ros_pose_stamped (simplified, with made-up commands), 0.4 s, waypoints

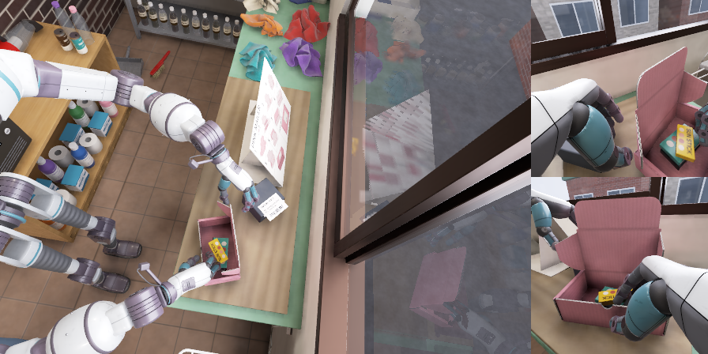R 598 -22 887, -1 59 -81, 96 24 16, 21, tips 21 37 153, 30 78 155, 6 80 155. L 675 166 965, 5 -42 -91, -98 16 -13, 49, tips 21 -23 153, 30 -92 154, 6 -94 155. Base. Camera 730 -200 1949, 3 44 -90, 98 16 11
right_pose: {position: {x: 0.5982, y: -0.0216, z: 0.8871}, orientation: {x: -0.565, y: -0.764, z: -0.248, w: 0.190}}
right_gripper: {position: 0.0213}
right_thumb: {thumb_x: 0.0213, thumb_y: 0.0374, thumb_z: 0.1530}
right_index: {index_x: 0.0301, index_y: 0.0784, index_z: 0.1546}
right_middle: {middle_x: 0.0057, middle_y: 0.0797, middle_z: 0.1546}
left_pose: {position: {x: 0.6746, y: 0.1664, z: 0.9647}, orientation: {x: 0.621, y: -0.753, z: 0.184, w: 0.117}}
left_gripper: {position: 0.0493}
left_thumb: {thumb_x: 0.0215, thumb_y: -0.0233, thumb_z: 0.1527}
left_index: {index_x: 0.0296, index_y: -0.0925, index_z: 0.1543}
left_middle: {middle_x: 0.0059, middle_y: -0.0935, middle_z: 0.1546}
base: {forward: 0.0000, left: 0.0000, turn_left: 0.000}

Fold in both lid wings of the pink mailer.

right_pose: {position: {x: 0.5983, y: -0.0209, z: 0.8805}, orientation: {x: -0.566, y: -0.762, z: -0.249, w: 0.193}}
right_gripper: {position: 0.0181}
right_thumb: {thumb_x: 0.0213, thumb_y: 0.0398, thumb_z: 0.1531}
right_index: {index_x: 0.0301, index_y: 0.0762, index_z: 0.1544}
right_middle: {middle_x: 0.0058, middle_y: 0.0761, middle_z: 0.1544}
left_pose: {position: {x: 0.6745, y: 0.1665, z: 0.9646}, orientation: {x: 0.621, y: -0.753, z: 0.184, w: 0.117}}
left_gripper: {position: 0.0492}
left_thumb: {thumb_x: 0.0217, thumb_y: -0.0232, thumb_z: 0.1528}
left_index: {index_x: 0.0295, index_y: -0.0926, index_z: 0.1543}
left_middle: {middle_x: 0.0059, middle_y: -0.0931, middle_z: 0.1553}
base: {forward: 0.0004, left: 0.0002, turn_left: 0.000}
